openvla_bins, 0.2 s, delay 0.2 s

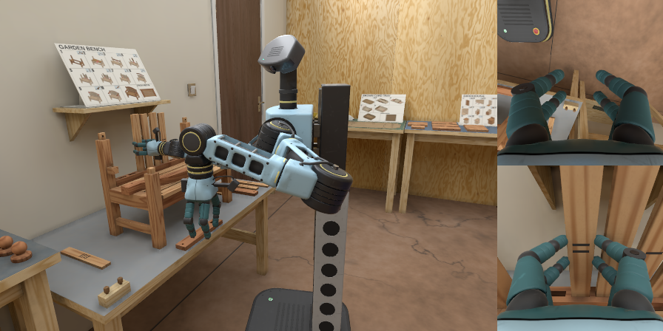R -498 -87 1432, -89 -10 45, 46 -26 85, 33, tips 19 -23 131, 19 26 131, -19 26 131, -19 -24 131. L -109 152 775, 3 96 27, -20 27 -94, 43, tips 18 30 131, 19 -30 131, -19 -30 131, -19 30 131. Base. Camera 648, -3 -96 -27

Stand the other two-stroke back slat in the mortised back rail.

127 132 129 128 128 128 43 128 128 128 128 128 128 128 128 128 128 128 128 128 128 128 128 128 128 100 128 128 128 128 128 128 128 128 128 128 128 128 128 128 128
